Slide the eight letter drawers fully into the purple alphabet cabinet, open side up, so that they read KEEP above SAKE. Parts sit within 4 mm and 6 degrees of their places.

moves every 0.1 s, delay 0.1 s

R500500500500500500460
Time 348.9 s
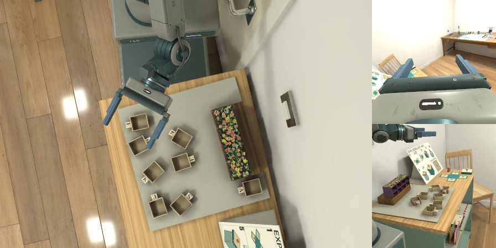C586 R464747259453507412412509547110e480694383

R503502502501500500460
R507506504502501499460
R513516502506502497460
R519529496510504495500
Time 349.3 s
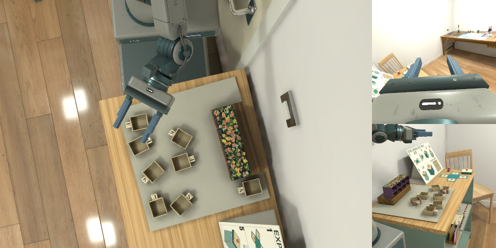C586 R467750260452512413413508549035e480694382

R524540488514505494500
R526547482515505492500
R527549478515505492500
R527550475514504492500
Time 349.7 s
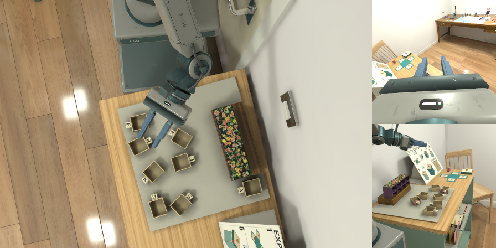C586 R478769254449534421418506556034e473694359

R528550474513504492500
R528549473512504493500
R529549472511503493500
R529549471510503493500
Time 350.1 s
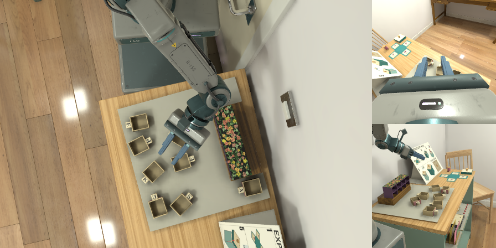C586 R490790242449553432422503562034e469703328

R529548471510503493500e503537441
R530548472510503493500e505540446
R529548473511503491500e506541453
R528547475512504490500e507541459
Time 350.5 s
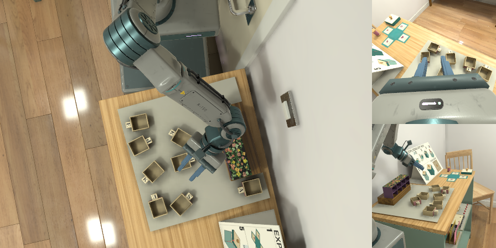C586 R502810231452568444425501566034e472720305

R524543479511504490500e505538465
R519538482510503491500
R513528488507502493500
R507518493504501496500
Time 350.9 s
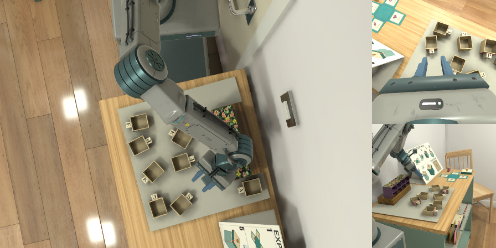C586 R511826223458580458429500570034e474734293

R502509496502500498500
R500504498
hold
hold
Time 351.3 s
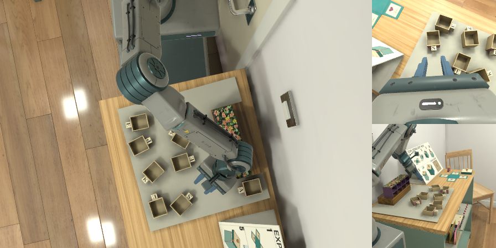C586 R511829222459582459429500570034e474736292

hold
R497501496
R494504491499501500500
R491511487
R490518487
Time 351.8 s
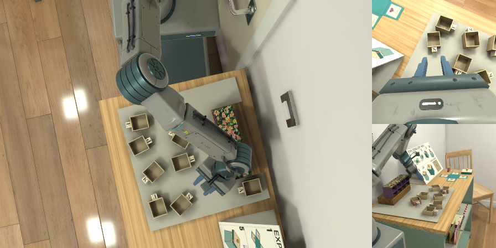C586 R510830220459582459430500571034e474738291

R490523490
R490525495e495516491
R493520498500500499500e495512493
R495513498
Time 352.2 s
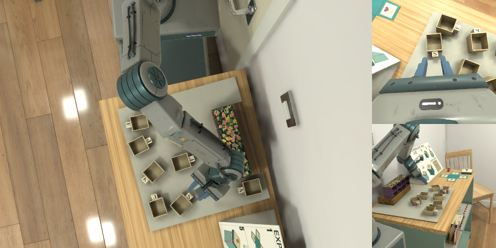C586 R506840216459582459430500571034e472744287

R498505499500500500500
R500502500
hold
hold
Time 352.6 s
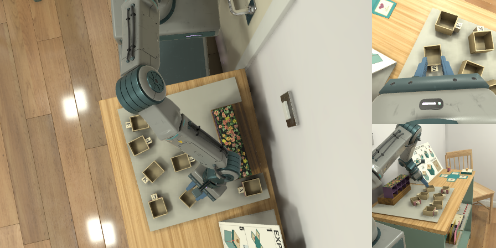C586 R505842216459582459430500571034e472745287

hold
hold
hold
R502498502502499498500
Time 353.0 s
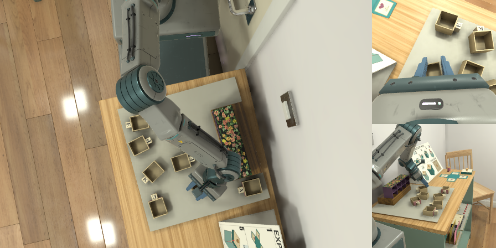C586 R505842216459582459430500571034e472745287

R505496505506499494500
R509494510511498489500
R512493514516497485500
R515495517519495481500
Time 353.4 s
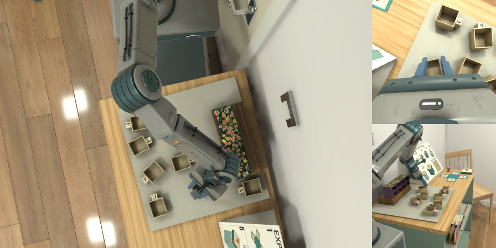C586 R508840219469590468428500569034e466744287

R516498519522494479500e466517495
R516505520523494479500e468527492
R516509520523494480500e475533490
R515510517521495483500e484534490
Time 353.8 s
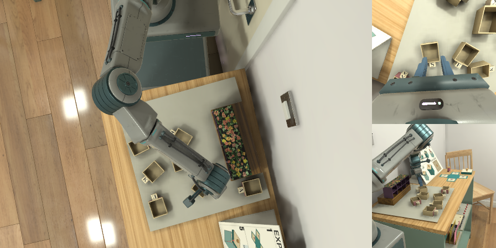C586 R514840227498600497423500563034e454753285

R512507511517496486500e491532490
R508504505512498491500
R505502501507499495500
R504501499503500497500
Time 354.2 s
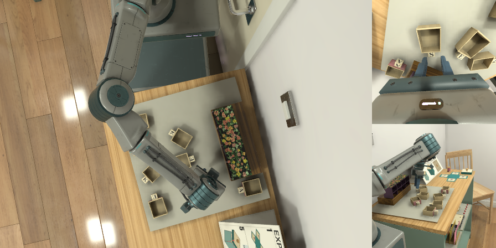C586 R519842231514597519420500560034e452763281

R501501499501500499500
hold
hold
R502505501500502500500
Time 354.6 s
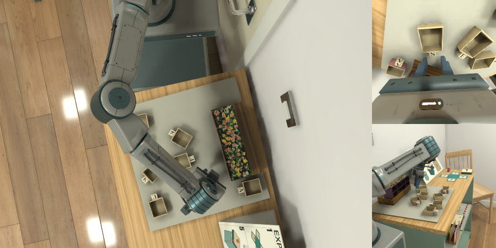C586 R519843231516597521420500559034e452763281

R503510501500503500497
R502515500
R500516499500501500497
R499513499
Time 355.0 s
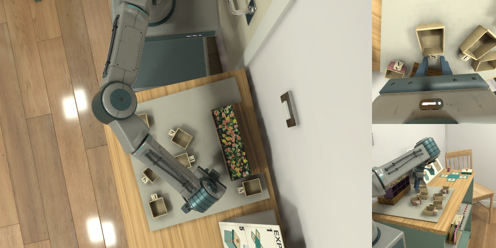C586 R520849230516597521421500562028e453766280

R499507499500500500497
R500503500
R500501500500500500497
hold
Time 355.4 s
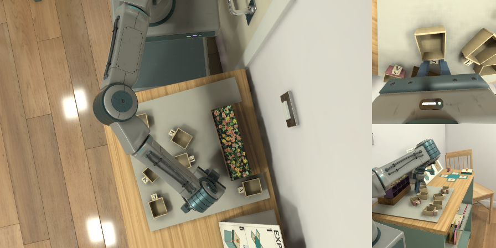C586 R520850230516597521421500562022e453767280

R500500500500500500497
hold
hold
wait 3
R499494501500502500500
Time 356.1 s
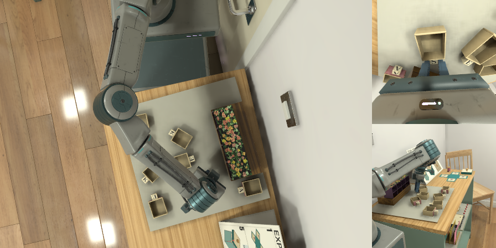C586 R520850230516597520421500562020e453767280

R499486502500506500500
R498478504500514500500
R497474506499521500500
R496473508499527500500e483470514
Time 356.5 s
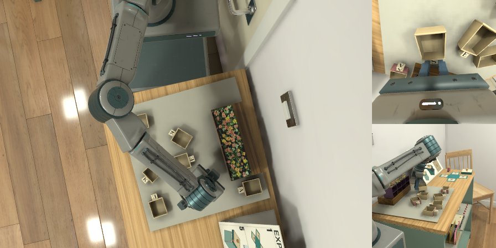C586 R519841232520597515438501578020e449759283

R495474509500531500500e484469516
R496476509501533500500e487467518
R496478509500533500500e492465519
R497480510500533500500e496465520
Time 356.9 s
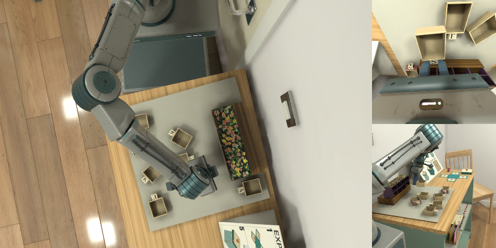C586 R518832235525597506475500597020e444745290

R497480510500533500500e500465521
R498481510500533500500
R498482510500533500500
R499482509500533500500
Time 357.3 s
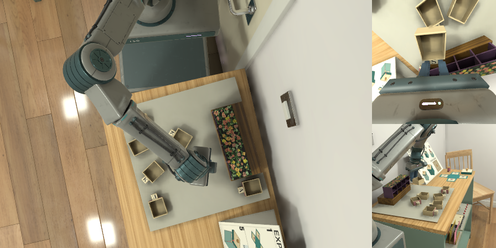C586 R516823240524597492528500596020e445730300

R500483510501533500500
R501484510500533500500
R502485510500533500500
R503486510500533500500
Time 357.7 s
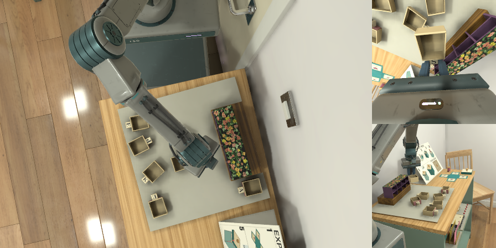C586 R517818244519597483565500576020e454717310

R503488510500533500500e526479521
R504490510500533500500
R504491510500533500500
R504493510500533501500
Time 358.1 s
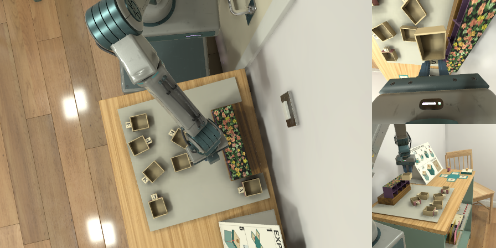C586 R518813248510597476593500537020e466709319

R504495510500533501500
R504497510499534500500
R503499510499534500500
R503500510500533500500
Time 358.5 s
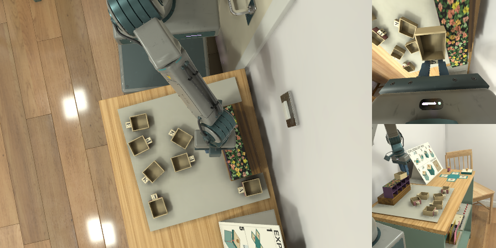C586 R520812252497597474599500489020e476705324

R503501509500533500500
R502502510500533500500e514502500
R502503511500534500500e513503498
R501504511500534500500
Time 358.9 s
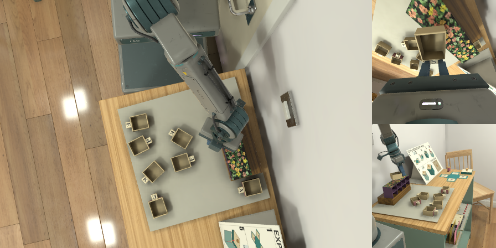C586 R521813257486597479583500444020e483706325

R502505511499533500500
R502505512499533500500
R501505512500532500500
R501505512500528500500
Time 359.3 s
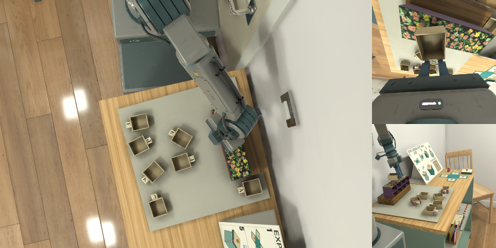C586 R521815261477597488548500412020e489707324

R501505512500523500500
R501503511500515500500
R501502509500509500500
R500500505
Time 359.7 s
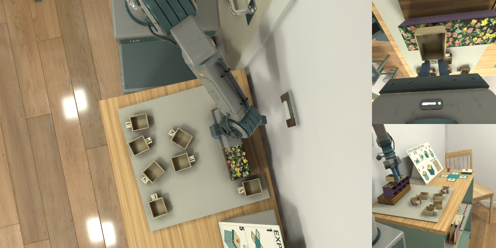C586 R522817266475597493525500403020e491708325

hold
hold
R500500500
R499500500
R494500499
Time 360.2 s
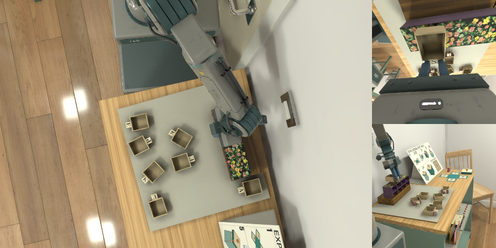C586 R522817266475597494524500403020e491708325

R486500497500500499500
R473501496501500497500
R463504496502500494500
R460511498502499491500
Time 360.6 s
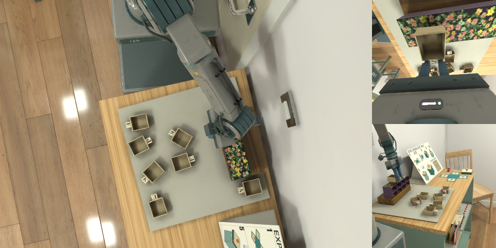C586 R512817265479598495524500403020e485706326

R465519500503498489500e472498496
R472532505502498491500e478505488
R479542508502499495500e487510482
R492541511501499498500
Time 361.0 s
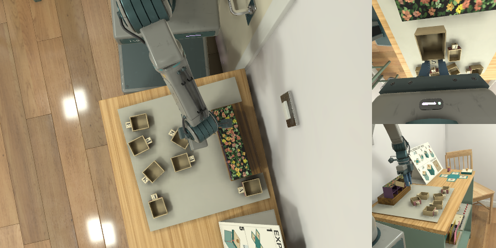C586 R500827265490599497526500403020e477707321

R502533511
R508522509
R509512505
R507505502500500499500
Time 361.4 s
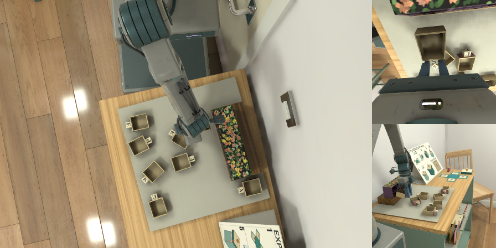C586 R501840270491600498527501404020e480711317

R506503501
R506503502
R506503502
R506503502
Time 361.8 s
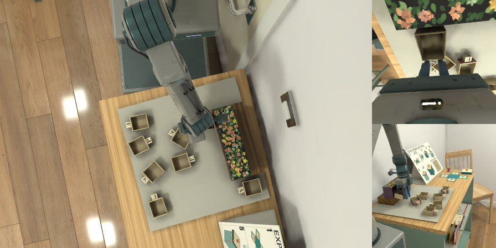C586 R504841270492600498527500404020e481712316

R506502502500500501500
R508498502498500506500
R508494502497500510500
R506494501498500508500
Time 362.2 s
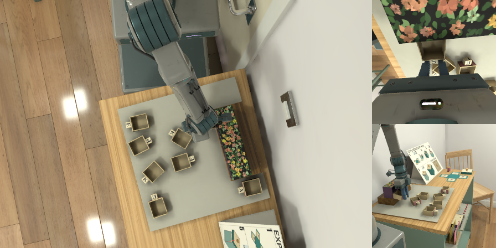C586 R506841271487599496527500404020e487712317

hold
hold
hold
R504497501499500504500
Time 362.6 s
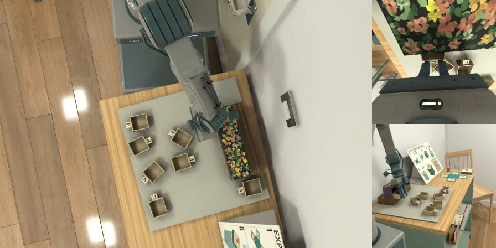C586 R507840271482598495527500404020e489712318

R508494502498500507500
R513495503498500506500
R514498504
R512500503
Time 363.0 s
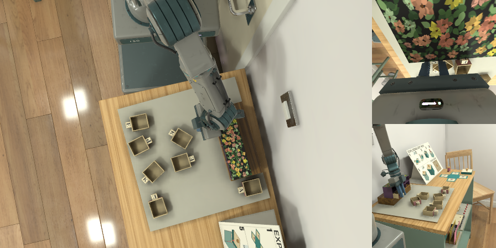C586 R512839272475597493526500404020e495712320

R510500503
R508500502
R506500501
R504500501
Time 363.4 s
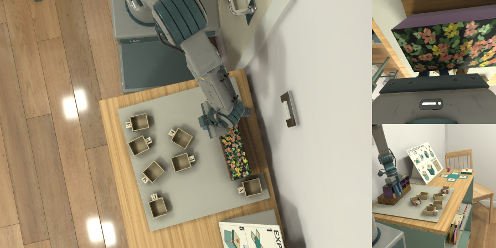C586 R515839273475597493526500404020e496713320

R502500501500499500506
hold
hold
hold
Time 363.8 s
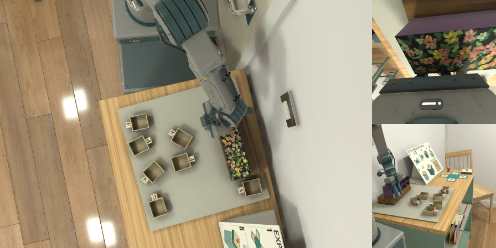C586 R516839274475597493527500404026e497713320

R500500500501500498500
R501501501503501488500
R502501501506501477500
R501500501508500472500e440498485
R502499500507500472500
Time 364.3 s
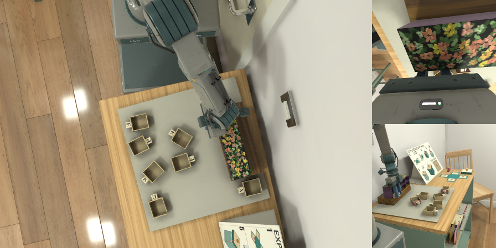C586 R516839274496600499527500404026e482711317

R505499501504500482500
R508499502502500492500
R511500503
R508500501
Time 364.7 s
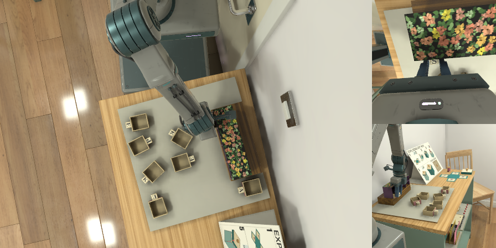C586 R519839275517598505527500404026e473713314

R504500501
R503500501
hold
hold
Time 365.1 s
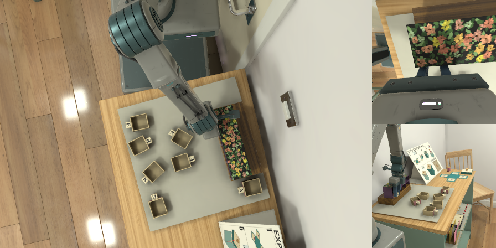C586 R520839275517598505527501404026e473713314

hold
R495496499500499500508
R488491496500498500500
R478482493500492499500
R472475490500485499500
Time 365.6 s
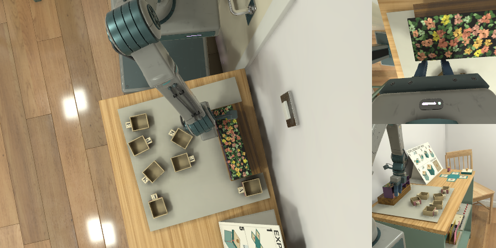C586 R516835273517598506532500405034e470711316

R474473489501477499500
R481475490501471498500
R488479490502468498500
R492482490502467498500e485507492
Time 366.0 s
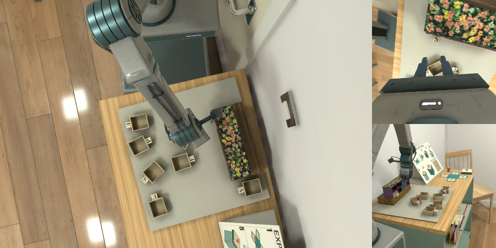C586 R507823268515598515570500428034e461710318

R496485490502467499500e488510488
R498487489502467499500
R500489488502467499500
R501492488502467499500
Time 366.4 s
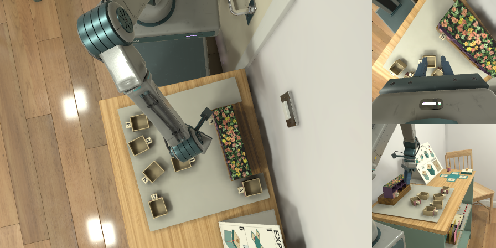C586 R506818264509597522593500464034e457715312

R501495487502467500500
R502496486502467500500
R502499486502468500500
R502502486502468501500e504517482
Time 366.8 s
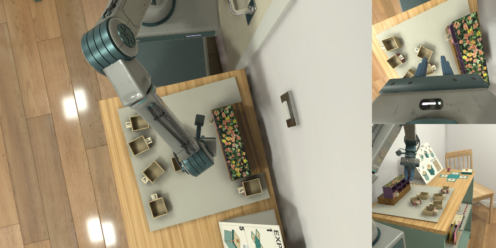C586 R507817259498597526599500511034e459721305

R502504486501467501500e505518483
R503506487501467501500e507516485
R502507488501467501500
R502509488501467501500
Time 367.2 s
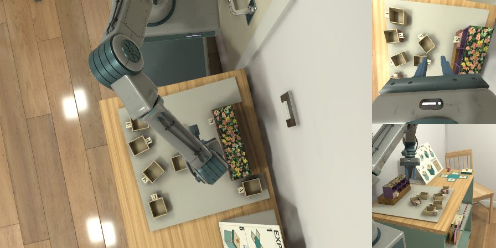C586 R508819253484596523583500555034e462728298

R502511490502467501500
R502511491501467501500
R501512492501467501500
R501513493501467502500e502509493
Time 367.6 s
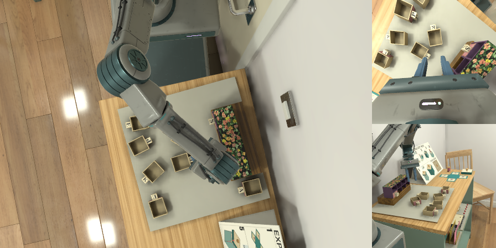C586 R509824249474595515548500588034e465732295

R500515494501467502500
R500516494500467502500
R499519495500468501500
R499521495500469501500
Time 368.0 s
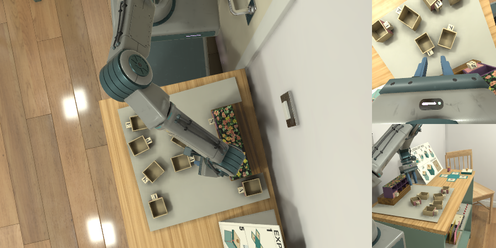C586 R509831247467595501502500600034e465735293

R497523495500474501500e495508495
R496523497500479501500e495509495
R496520498499487501500e496509495
R497514499499494500500e498506497
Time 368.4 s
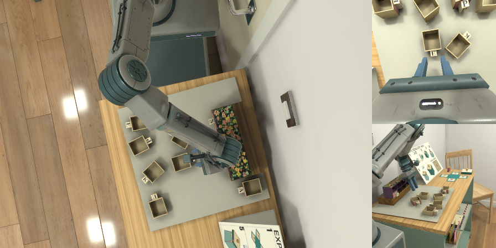C586 R507840245467594490471500596034e463738291

R499507500500498500500
R499503500
hold
hold
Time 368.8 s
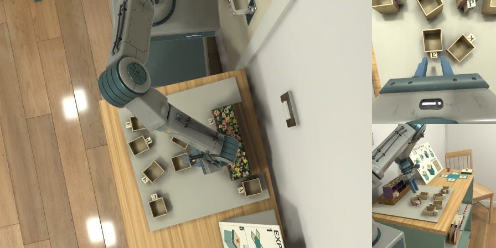C586 R507842245467594490469500595034e463739290

R499506500
R497513500500501500497
R496517499500500500496
R495517499
R496513499500500500497
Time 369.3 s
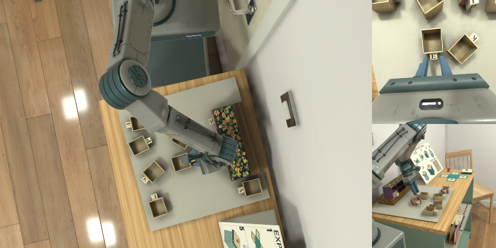C586 R505848245467594490469500595030e463742288

R498508499
R499503499500500500497
hold
R499500500500500500497
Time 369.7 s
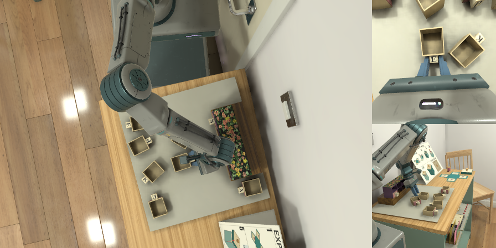C586 R505851244467594490469500595024e463743288

hold
R500500501500500500497
hold
hold
